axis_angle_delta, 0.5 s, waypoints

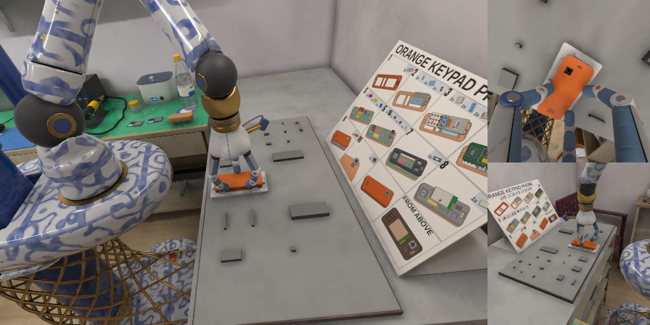R 398 -74 52, 0 0 -100, -17 -99 0, 50, tips 0 -34 147, 27 17 146, -28 18 146. Base. Camera 373 -513 453, 8 77 -63, 97 -21 -12

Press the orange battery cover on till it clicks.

position: 0.0 0.0 0.0; gripper: 6.4; thumb: 0.0 -0.6 0.0; index: 0.8 0.3 0.1; middle: -0.7 0.2 0.1
base: 0.0 0.0 0.0
